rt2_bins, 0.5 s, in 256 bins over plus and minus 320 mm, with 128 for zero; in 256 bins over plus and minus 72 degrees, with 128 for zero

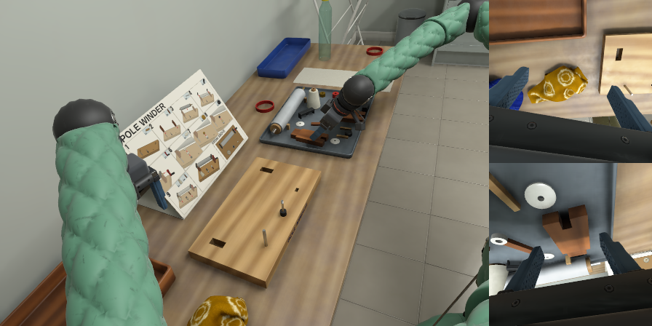R 726 -112 53, 56 11 -82, -19 98 0, 78. L 661 583 279, 0 0 -100, 0 -100 0, 110. Base. Camera 183 702 732, 59 -50 -63, -72 -68 -13

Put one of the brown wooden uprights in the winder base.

0 131 129 118 128 128 129 75 128 128 128 128 128 128 0 128 128 128
